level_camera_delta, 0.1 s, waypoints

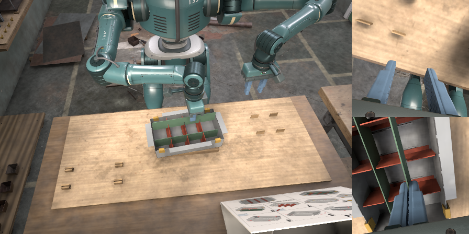R 44 713 541, 0 100 0, -19 0 98, 0. L 271 666 628, 0 100 0, -98 0 -19, 40. Base. Camera 833, -2 80 61, 100 2 0

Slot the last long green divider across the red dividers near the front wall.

R500510500500501501500 L500500500500500500500 B500500500
